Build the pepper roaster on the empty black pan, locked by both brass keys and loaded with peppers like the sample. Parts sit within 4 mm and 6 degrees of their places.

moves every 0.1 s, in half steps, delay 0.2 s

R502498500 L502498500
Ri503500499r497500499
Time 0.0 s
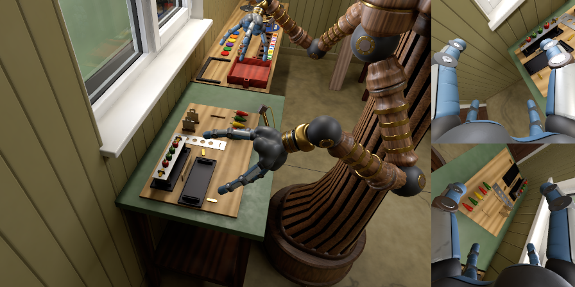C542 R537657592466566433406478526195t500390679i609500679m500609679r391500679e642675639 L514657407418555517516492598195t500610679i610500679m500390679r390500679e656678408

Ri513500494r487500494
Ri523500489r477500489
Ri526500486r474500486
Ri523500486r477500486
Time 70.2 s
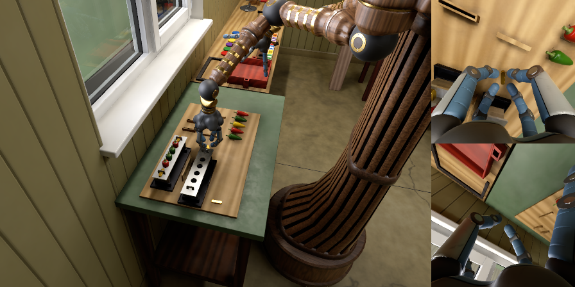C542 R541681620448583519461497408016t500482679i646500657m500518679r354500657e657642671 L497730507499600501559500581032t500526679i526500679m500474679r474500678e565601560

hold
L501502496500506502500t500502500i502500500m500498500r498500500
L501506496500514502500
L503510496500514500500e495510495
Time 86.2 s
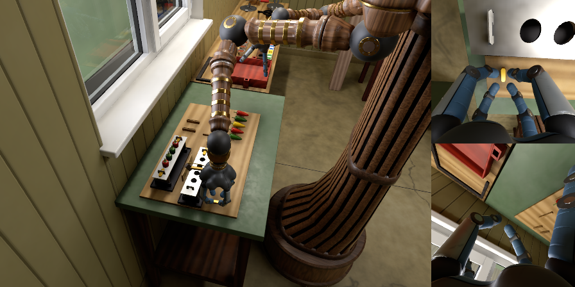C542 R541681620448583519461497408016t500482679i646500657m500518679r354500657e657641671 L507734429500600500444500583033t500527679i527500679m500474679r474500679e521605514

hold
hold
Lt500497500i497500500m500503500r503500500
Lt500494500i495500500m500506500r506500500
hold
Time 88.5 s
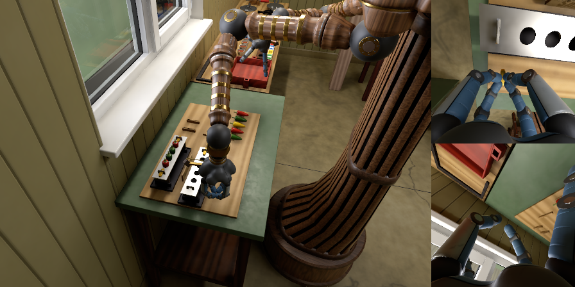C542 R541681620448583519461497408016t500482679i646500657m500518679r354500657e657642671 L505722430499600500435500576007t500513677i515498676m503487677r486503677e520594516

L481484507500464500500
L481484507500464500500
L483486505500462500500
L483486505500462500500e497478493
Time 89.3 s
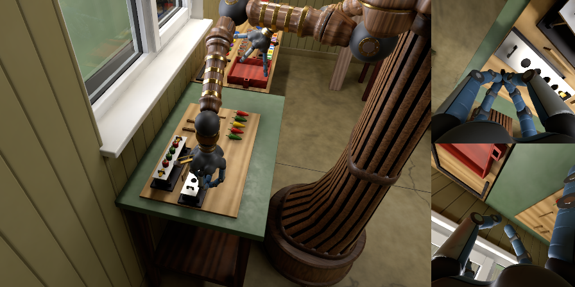C542 R541681620448583519461497408016t500482679i646500657m500518679r354500657e657642671 L496714434500600500404500529007t500513677i515498677m503487677r487503677e520583515

L482486507500464500500e499484496
L482486507500464500500
L482486507500464502500
L482486507500464502500
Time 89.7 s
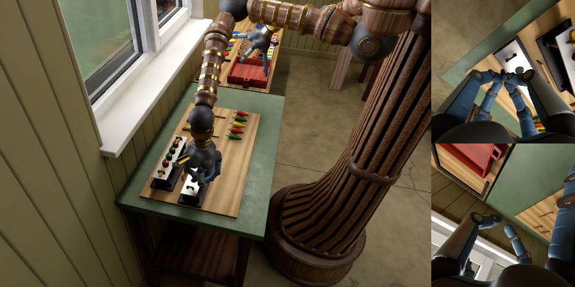C542 R541681620448583519461497408016t500482679i646500657m500518679r354500657e657641671 L492711435500600500400500500007t500513677i515498677m503487677r487503677e520580515

L482484507500462500500
L482486507502462500500e499492496
L483490505502464500500e499490496
L483500505500466500500e500502500
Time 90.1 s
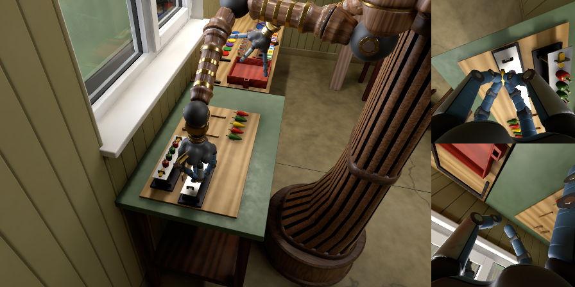C542 R541681620448583519461497408016t500482679i646500657m500518679r354500657e657641671 L487708437500600500404500472007t500513677i515498677m503487677r487503677e520577516

L485510505500470500500e500512502
L491526503500482500500e495522495
L498538500
L502528498500498500500
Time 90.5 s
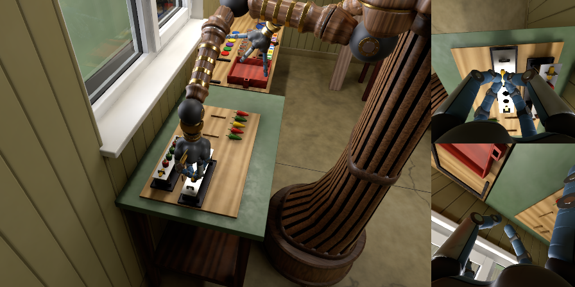C542 R541681620448583519461497408016t500482679i646500657m500518679r354500657e657641671 L483709439500600500414500449007t500513677i515498677m503487677r487503677e520579515

hold
hold
L503498496
hold
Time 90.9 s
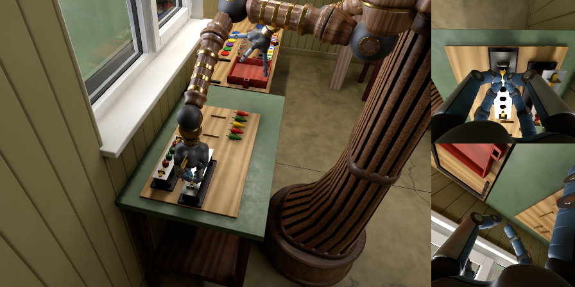C542 R541681620448583519461497408016t500482679i646500657m500518679r354500657e657641671 L483714439500600500415500448007t500513677i515498677m503487677r487503677e519582515

L500500498
L500506498500502502500
L501516496500504502500
L501518494502504500500
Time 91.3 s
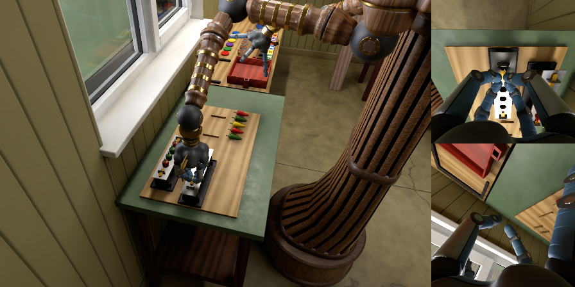C542 R541681620448583519461497408016t500482679i646500657m500518679r354500657e657641671 L483715439500600500414500449007t500513677i515498677m503487677r487503677e519582514

L499512492
L498504489500502500500
L498502487
L500500490
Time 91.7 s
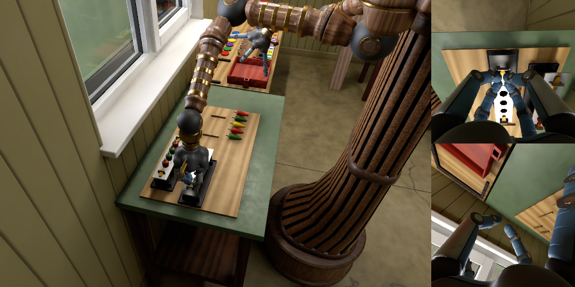C542 R541681620448583519461497408016t500482679i646500657m500518679r354500657e657641671 L483717437500600500413500451007t500513676i515497677m503487677r487503677e518585513

hold
L503500496
L503500496
hold
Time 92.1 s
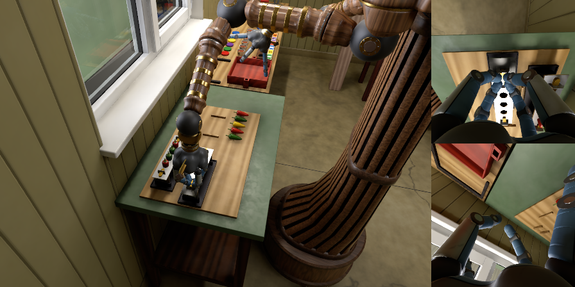C542 R541681620448583519461497408016t500482679i646500657m500518679r354500657e657641671 L483717436500600500413500451007t500513676i515497677m503487677r487503677e518585512

Lt500496497i492503495m497509494r509497494
Lt500501500i498503498m497502498r502497498
Lt500507502i505503501m497494501r494497501
Lt500508502i507502502m497492502r492497502
Lt500508503i508502504m498491503r491496503
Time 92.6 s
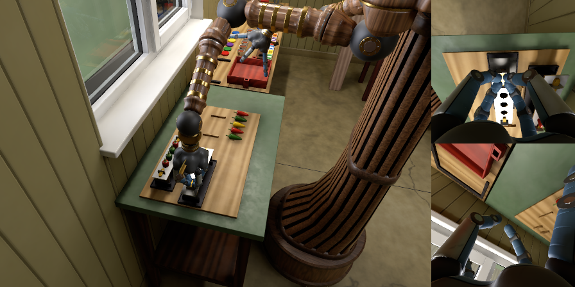C542 R541681620448583519461497408016t500482679i646500657m500518679r354500657e657641671 L483718436500600500413500451009t500515677i515498676m502486677r486503677e518585512

Lt500507502i508502503m500495502r495499502
L500494498t500506502i506502503
L502488498t500505502i506502503
L508486510e506486511
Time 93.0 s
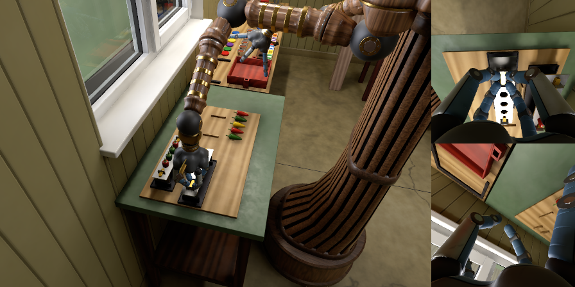C542 R541681620448583519461497408016t500482679i646500657m500518679r354500657e657641671 L483717437500600500413500451025t500522679i521499679m500478679r478500679e518585512

L521490530i503502501e514482525
L530494546t500498500i499500499e522486538
L533496555t500497499i497499499e528490548
L526504545i497499499e522496536
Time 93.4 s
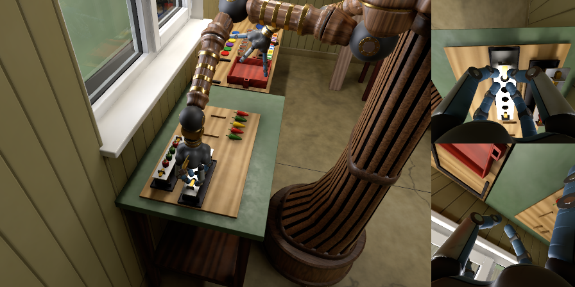C542 R541681620448583519461497408016t500482679i646500657m500518679r354500657e657641671 L486715442500600500413500451027t500525680i525501680m500478679r478500679e521581517

L515514521
L504516501i499500499
L499512494
L498506489
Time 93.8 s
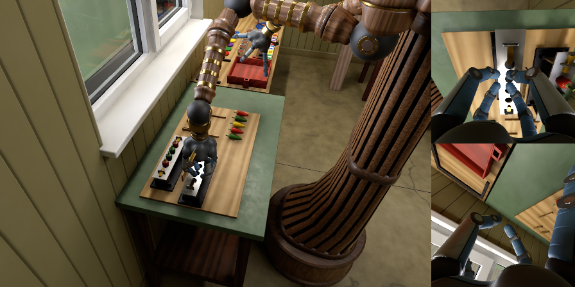C542 R541681620448583519461497408016t500482679i646500657m500518679r354500657e657641671 L490717449500600500413500451025t500522679i522500679m500478679r478500679e524581522

L499502486
L499498484
L499498482
L498500479
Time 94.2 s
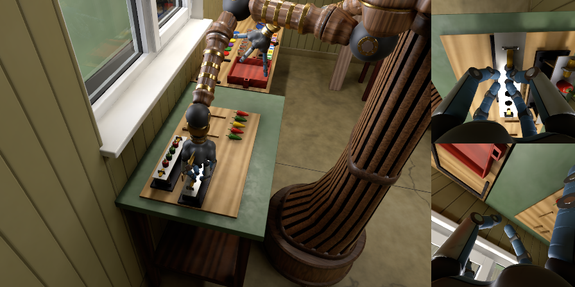C542 R541681620448583519461497408016t500482679i646500657m500518679r354500657e657641671 L489718446500600500413500451025t500522679i522500679m500478679r478500679e523583520

L497500481
L499500484
L499498486
L498498489
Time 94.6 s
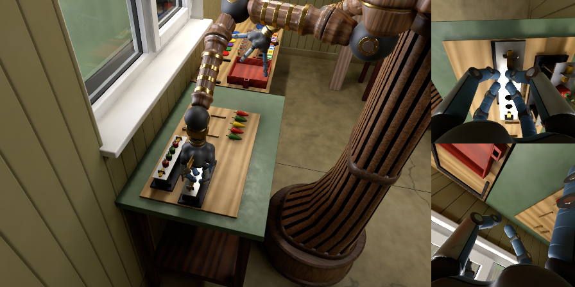C542 R541681620448583519461497408016t500482679i646500657m500518679r354500657e657641671 L488718443500600500413500451025t500522679i522500679m500478679r478500679e521584518

L499500494
hold
hold
hold
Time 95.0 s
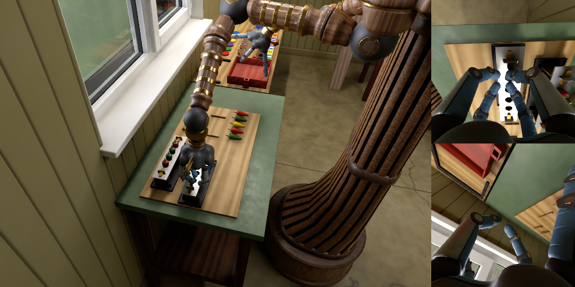C542 R541681620448583519461497408016t500482679i646500657m500518679r354500657e657641671 L488718441500600500413500451025t500522679i522500679m500478679r478500679e521584517

R494510466499498494500 L504476503e503478505
R483524434496496487500 L506452503e508462512
R477532415495496483500 L509440485495506503500e512462514
R477534404495494481500 L515440460491512504500e510470512
R475534402495494481500 L521454431487518504500e499490496
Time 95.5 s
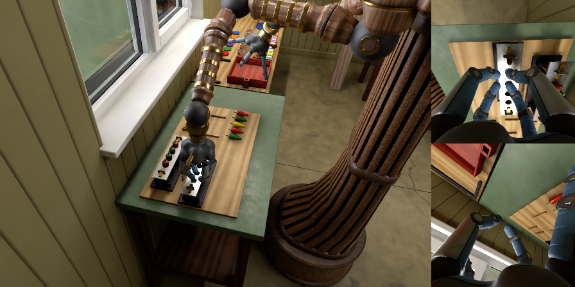C542 R538686608455588516463498407016t500482679i646500657m500518679r354500657e643644668 L489709441498600498412498452025t500522679i522500679m500478679r478500679e522577519

R475534402495494481500 L525474409483522505500e489508482
R477538400495494481500 L526488401482524507500
R475536402495492481500 L526486401482524507500
R475536402493492481500 L528484401481522507500
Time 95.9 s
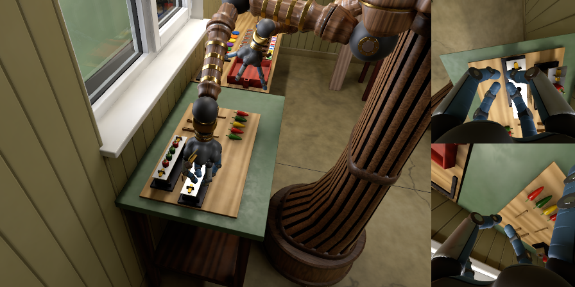C542 R533695587468594511467500406016t500482679i646500657m500518679r354500657e621648657 L493702423493599488406489468025t500522679i522500679m500478679r478500679e521577516

R477536404493494482500 L528484403480522509500
R476536406495494483500 L525484405482524509500e483546469
R477536404495494483500 L528484403480524509500e484548465
R477536404493494482500e432502427 L528486401480522509500e484556463
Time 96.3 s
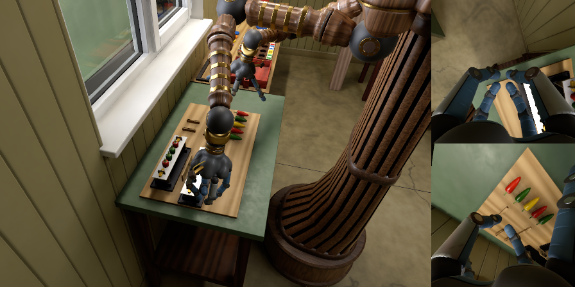C542 R527703565483598506472501404016t500482679i646500657m500518679r354500657e603651641 L498699401484596477403481487025t500522679i522500679m500478679r478500679e517585510

R478538407493494482500e438500426 L528484403480522509500
R480546419495494485500e452504430 L525484405480524509500
R485556436494496489500e468510439 L527486405482524507500
R492554466497498495500 L528482403482524509500
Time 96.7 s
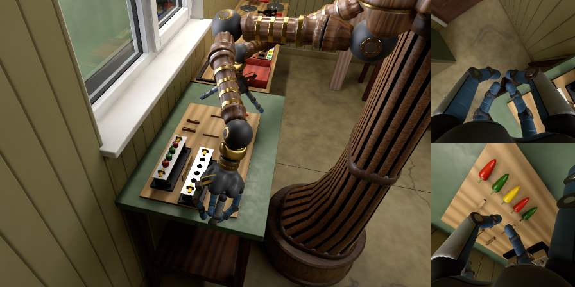C542 R523713544498600502476501403016t500482679i646500657m500518679r354500657e589652624 L503696378473590467404475508025t500522679i522500679m500478679r478500679e513599500

R499548492 L529482408480522509500
R504530503 L527484417482520509500
L523486431486518508500
L513492460491510504500
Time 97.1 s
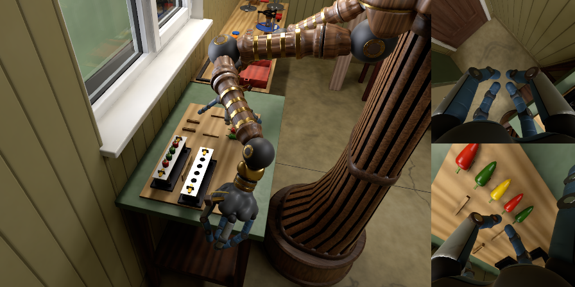C542 R521723539500600501477501403016t500482679i646500657m500518679r354500657e588654619 L508692357462584461408472528025t500522679i522500679m500478679r478500679e512613484

L504498487
hold
L503498505
hold
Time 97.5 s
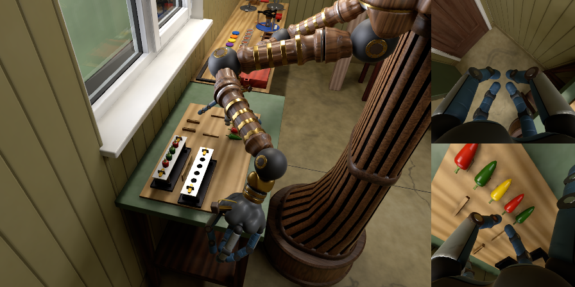C542 R521723540500600501477501403016t500482679i646500657m500518679r354500657e588655619 L509692352459582459410471533025t500522679i522500679m500478679r478500679e512617479

hold
R504498501 L504498501
R506498503 L506496503
hold
hold
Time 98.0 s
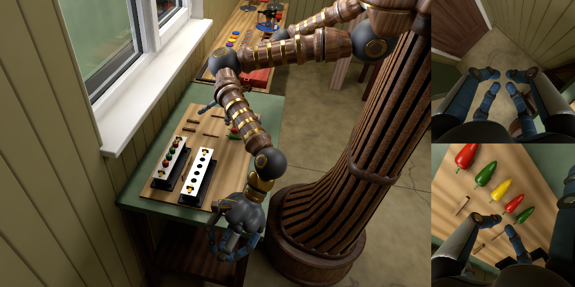C542 R521723540500600501477501403016t500482679i646500657m500518679r354500657e589655620 L509692352459582459410471533025t500522679i522500679m500478679r478500679e512617479

hold
L502498500
Le505514505
Le514542511
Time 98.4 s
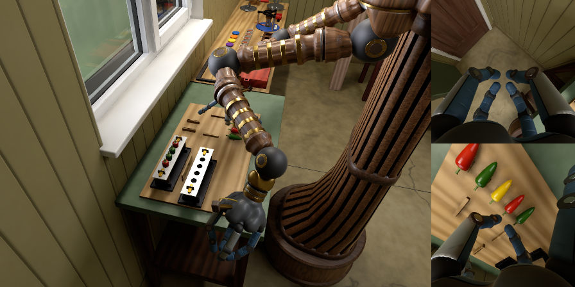C542 R522723540500600501477501403016t500482679i646500657m500518679r354500657e589655620 L509691352459582459410471533025t500522679i522500679m500478679r478500679e512617480

Le523564516
Le530572516
Le532572512
Le535570508
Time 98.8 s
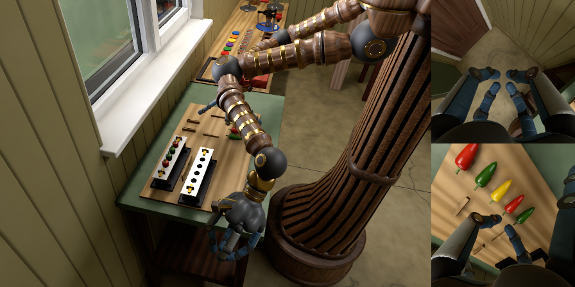C542 R522723540500600501477501403016t500482679i646500657m500518679r354500657e589655620 L509691352459582459410472533025t500522679i522500679m500478679r478500679e516629482

Le537570507
Le538568503
Le539566499
Le541564497
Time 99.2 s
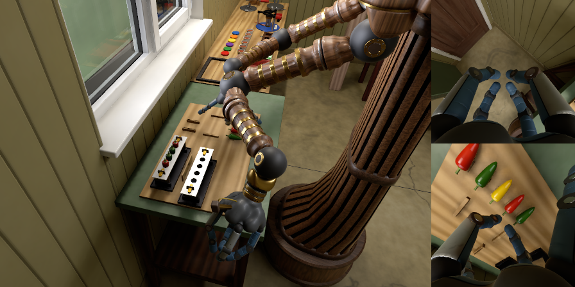C542 R522723540500600501477501403016t500482679i646500657m500518679r354500657e589655620 L509691352460582459410472533025t500522679i522500679m500478679r478500679e524644483

Le543562496
Le546560492
Le549560488
Le549558487
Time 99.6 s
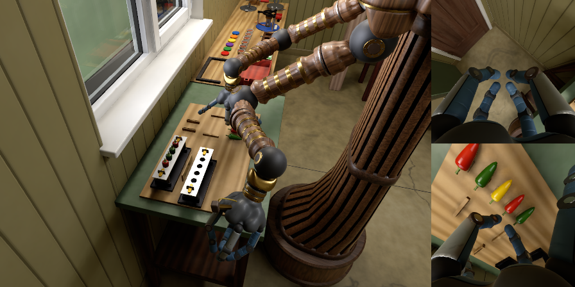C542 R522723540500600501477501403016t500482679i646500657m500518679r354500657e589655620 L509691352460582459410472533025t500522679i522500679m500478679r478500679e534658482

Le548554484
Le548550482
Le551548479
Le551546477
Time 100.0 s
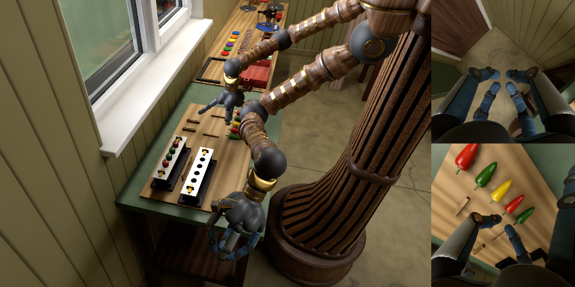C542 R522723540500600501477501403016t500482679i646500657m500518679r354500657e589655620 L509691352460582459410472533025t500522679i522500679m500478679r478500679e544670478

Le551542475
Le549540474
Le550536472
Le550534472
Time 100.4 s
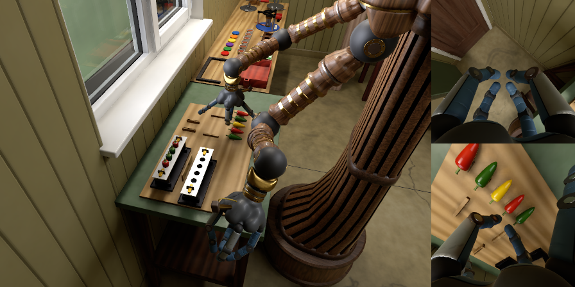C542 R522723540500600501477501403016t500482679i646500657m500518679r354500657e589655620 L509691352460582459410472533025t500522679i522500679m500478679r478500679e556680472

Le548530470
Le546526470
Le542524471
Le539520473
